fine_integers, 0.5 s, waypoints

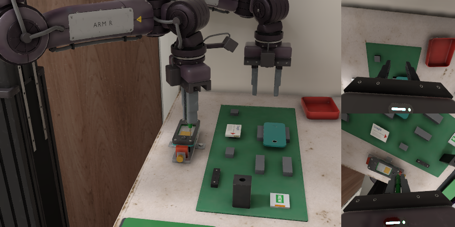R 318 -25 99, 0 0 -100, 53 -85 0, 13. L 470 215 65, 0 0 -100, 100 1 0, 42. Base. Camera 464 -847 496, -20 88 -42, 98 21 -4
31784,-2522,9936,30210,8608,18,1304,46997,21541,6519,-22131,-22271,14,4180,0,0,0

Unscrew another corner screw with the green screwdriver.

31790,-2614,9884,29463,10915,-40,35,46989,21516,6535,-22142,-22269,10,4181,3,-1,1
